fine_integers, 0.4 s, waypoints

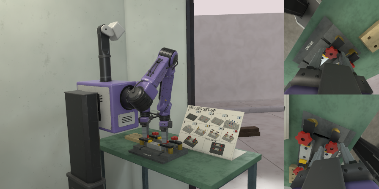R 391 -104 112, 0 0 -100, -84 -54 0, 56. L 391 66 112, 0 0 -100, 85 53 0, 56. Base. Camera -784 -1189 613, 67 73 -13, 73 -68 -4
39135,-10423,11235,-27501,15129,37,5610,39130,6614,11193,-15170,-27507,-6,5605,0,0,0

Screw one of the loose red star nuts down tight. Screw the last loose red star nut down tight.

37936,-14118,18279,-27504,15122,40,5610,37899,10194,18368,-15142,-27509,-11,5605,4,1,1
